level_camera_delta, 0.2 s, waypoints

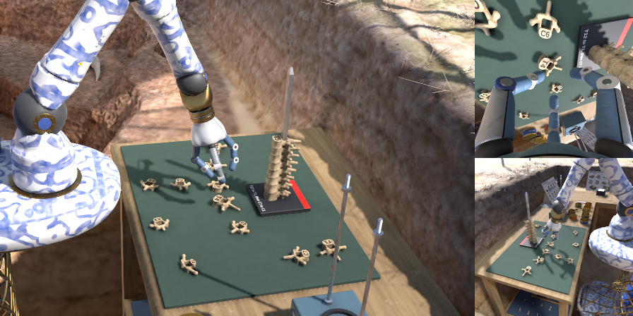R 17 1007 1591, 31 94 -12, 88 -33 -34, 51, tips 0 -26 146, 32 19 146, -32 19 146. Base. Camera 1110, 3 52 86, 100 -6 0

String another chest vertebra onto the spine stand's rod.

R494524499499506499499t500500500i500500500m500500500 B500500500
